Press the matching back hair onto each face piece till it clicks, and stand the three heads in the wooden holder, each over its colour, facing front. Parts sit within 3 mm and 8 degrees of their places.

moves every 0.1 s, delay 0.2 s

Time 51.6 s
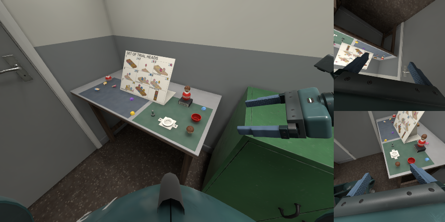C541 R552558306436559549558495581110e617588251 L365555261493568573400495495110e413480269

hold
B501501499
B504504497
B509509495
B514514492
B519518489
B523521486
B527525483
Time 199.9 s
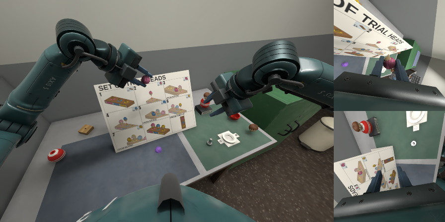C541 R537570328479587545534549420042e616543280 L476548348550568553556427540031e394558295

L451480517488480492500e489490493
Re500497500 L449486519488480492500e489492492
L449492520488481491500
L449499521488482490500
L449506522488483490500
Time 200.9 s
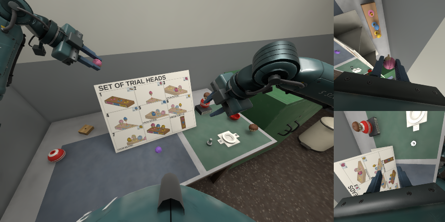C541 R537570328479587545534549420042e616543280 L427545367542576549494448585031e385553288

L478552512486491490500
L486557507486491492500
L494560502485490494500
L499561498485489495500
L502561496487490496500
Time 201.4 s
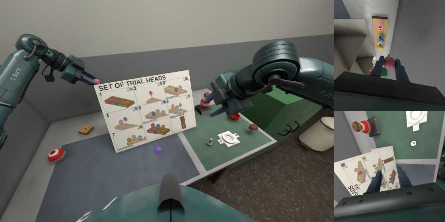C541 R537570328479587545534549420042e616543280 L415571373548579537472474592031e384560286

L503556496491493498500e503522493
L502547499e504519495
L501531501e504514497
L500514501e502506499
hold
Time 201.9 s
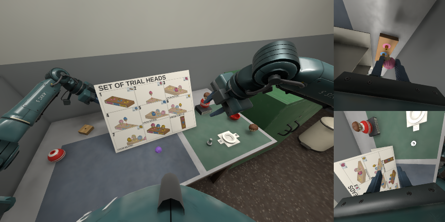C541 R537570328479587545534549420042e616543280 L415600372548583530459491591031e386570283

hold
hold
L505501502
L510503504500500501500
L515506505499500501500
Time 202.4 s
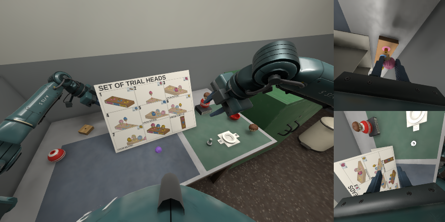C541 R537570328479587545534549420042e616543280 L415601372548583530459490591031e386572282

L517507506
L517510506
L515512506500500501500
L510513503
L505510502
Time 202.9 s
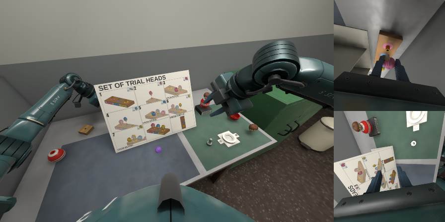C541 R537570328479587545534549420042e616543280 L423605375547583529460491591031e390573285

L502506501
hold
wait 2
L499502499500500501500
L499504499
L500505499
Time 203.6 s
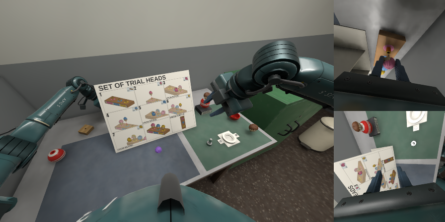C541 R537570328479587545534549420042e616543280 L425609376546584529460490591031e392575286

L500505500499499501500
L500505500498499502500
L500504500498499503500
L500503500499499502500
L500503500
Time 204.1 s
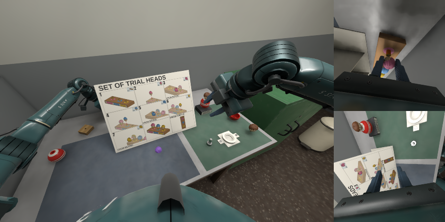C541 R537570328479587545534549420042e616543280 L425611376544585529459491591031e392575286

hold
hold
hold
L500501500500500500511
hold
hold
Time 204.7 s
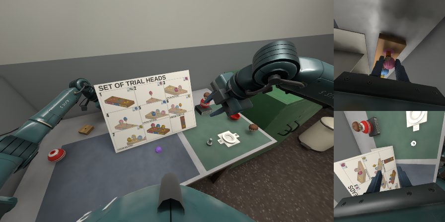C541 R537570328479587545534549420042e616543280 L425612376542586528459491591031e392575286

hold
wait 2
L497493498
L493485496
L487476493
L484471490499500500500
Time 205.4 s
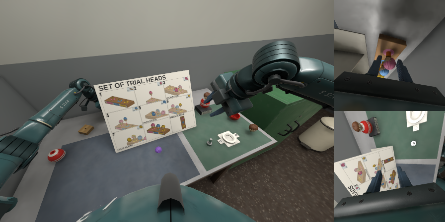C541 R537570328479587545534549420042e616543280 L425612375542586528459491591042e392575286

L478464487497500502500
L474459484495499503500
L473457481493498505500
L475459478492498506500
L480466479492498505500
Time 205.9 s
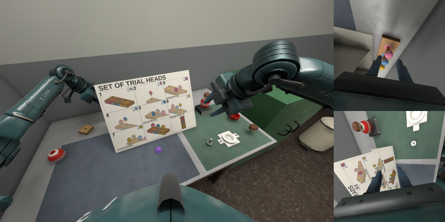C541 R537570328479587545534549420042e616543280 L415595370540588526458493590042e386568284

L486476482493498504500
L493488490
L498496496498500501500
hold
hold
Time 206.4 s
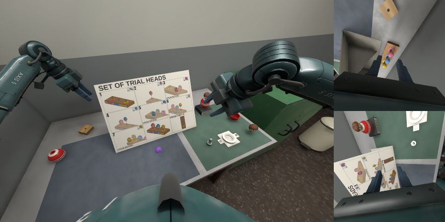C541 R537570328479587545534549420042e616543280 L406580361532593516455500589042e382559283

hold
hold
hold
hold
hold
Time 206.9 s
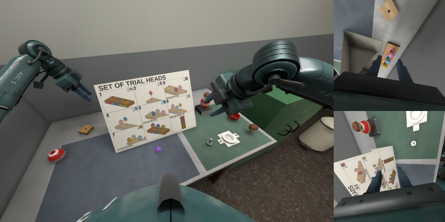C541 R537570328479587545534549420042e616543280 L406580360532593516455501589042e382559283

hold
hold
hold
hold
hold
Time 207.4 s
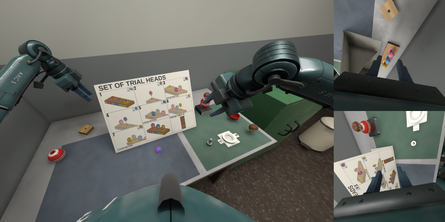C541 R537570328479587545534549420042e616543280 L406580360532593516455501589042e382559283

done
